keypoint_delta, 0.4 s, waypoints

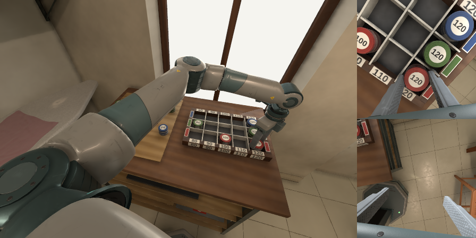R 516 295 67, 0 100 0, 82 0 -57, 128. L 364 527 392, 0 100 0, 85 0 53, 57. Base. Head 35 43. Camera 578, 0 69 72, 100 0 0

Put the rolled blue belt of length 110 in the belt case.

R500500500500500500500500500 L501494500512500508486500492 B500500500
